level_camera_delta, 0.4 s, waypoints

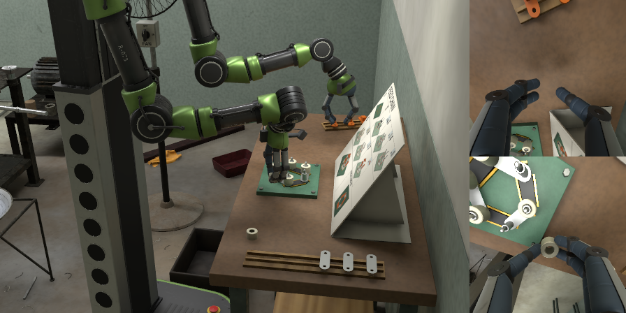R 86 747 1404, -7 100 -4, 34 -2 -94, 18, tips 0 -17 145, 12 18 146, -12 18 146. L 318 725 1728, 0 100 0, 94 0 -35, 25, tips 0 22 145, 12 -20 146, -12 -21 147. Base. Camera 820, -1 44 90, 100 3 0

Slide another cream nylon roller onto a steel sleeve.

R581488554496483512485t500509497i500493498m500492497 L501500500500500500499t500500500i500500500m500500500 B500500500
